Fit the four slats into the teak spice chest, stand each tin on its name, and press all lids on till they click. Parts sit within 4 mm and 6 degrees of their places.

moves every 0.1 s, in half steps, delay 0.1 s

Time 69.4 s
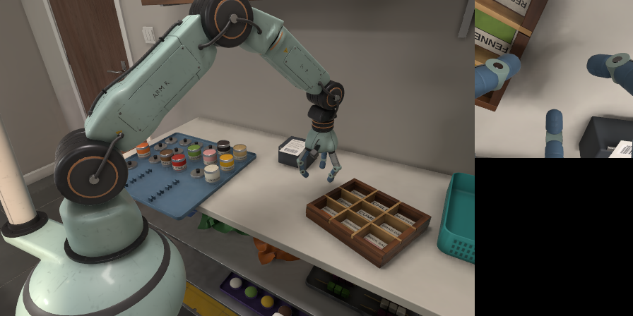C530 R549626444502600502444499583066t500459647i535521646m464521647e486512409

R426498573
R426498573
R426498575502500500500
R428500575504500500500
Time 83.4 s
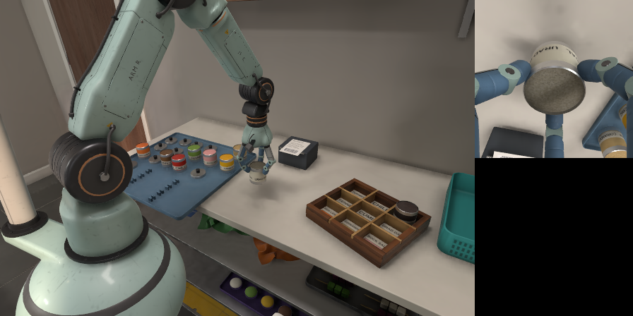C530 R507624447499600501432499573046t500469646i527516646m473516646e464495410

R592500443498496498500
R594500445
R592500443498498500500
R592500443498496500500
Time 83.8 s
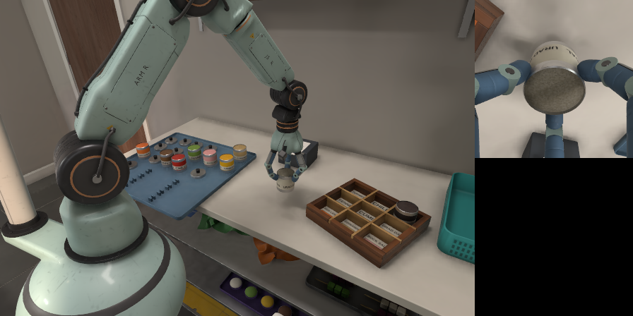C530 R530623433499600500429499571046t500469646i527516646m473516646e477500404

R592500445
R592500443500498498500
R592500443500496498500
R592500443498496498500
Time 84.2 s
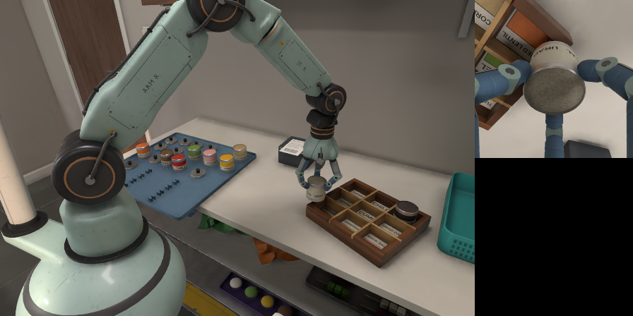C530 R550624420499600500428499569046t500469646i527516646m473516646e488507398

R592500445498496498500
R592502445
R592502443500498500500
R590504445500498500500
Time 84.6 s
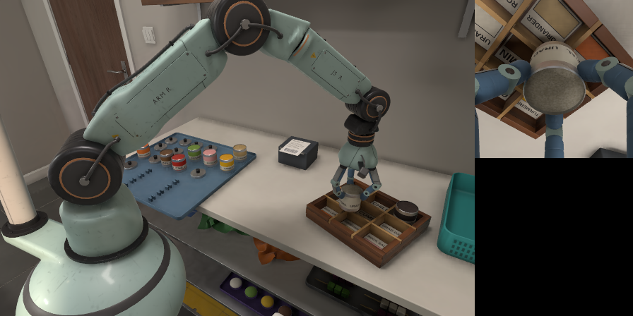C530 R568624410499600500426500567046t500469646i527516646m473516646e496516393

R584506448500498498500
R566510460
R545512472
R523508486
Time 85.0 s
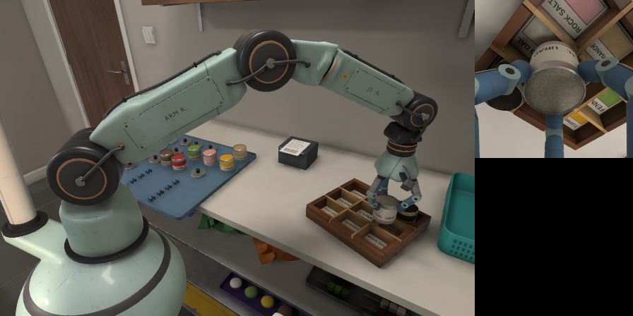C530 R586625399499600500425499566046t500470646i527516646m473516646e506530387

hold
hold
hold
hold
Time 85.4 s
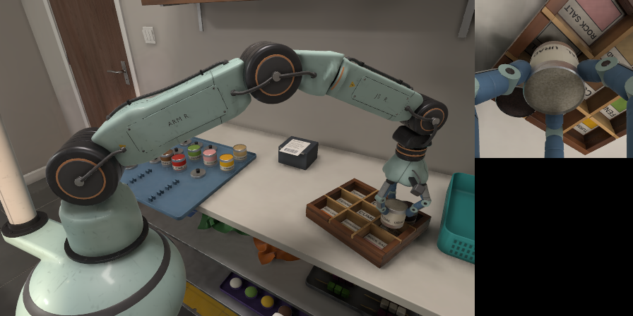C530 R589626397499600500425500566046t500470646i527516646m473516646e508534386

R500514500502500500500
R500528498504500500500
R502534498
R500534500
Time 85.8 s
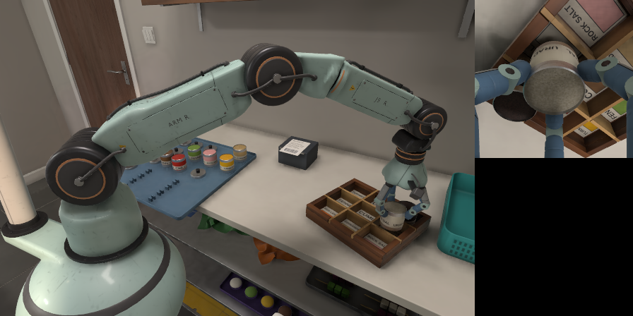C530 R589629397499600501425499566046t500470646i527516646m473516646e509535386

R500530500
R500520500t500521491i473483486m528484486
R500512500t500508498i490494497m510494497
R500506500t500499500i501500500m499500500
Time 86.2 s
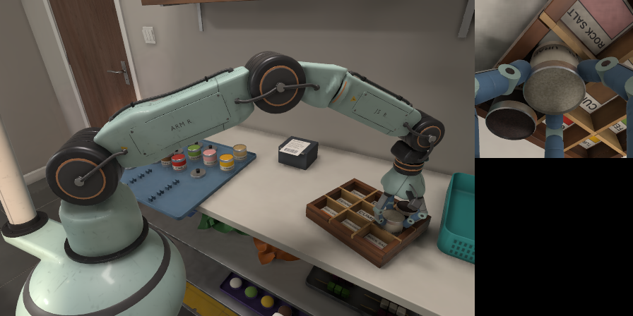C530 R589636397499600502425498566046t500469646i527516646m473516646e510539386

R500502500t500497500i502502500m497502500
Rt500495500i504502500m496502500
Rt500495500i505503500m496502500
Rt500496500i504502500
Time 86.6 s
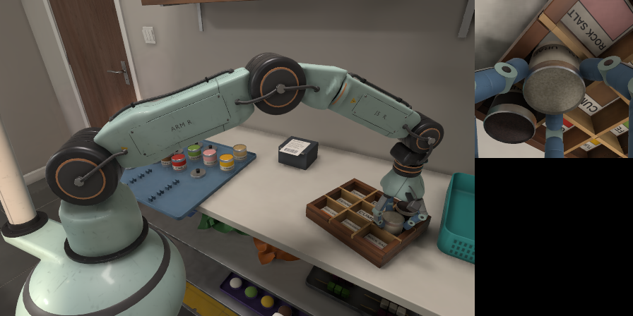C530 R589637397499600502425498566053t500466646i530517646m470518646e510539386

R500494500
R498468502
R491442507t500496500i503502500m496502500
R465448527
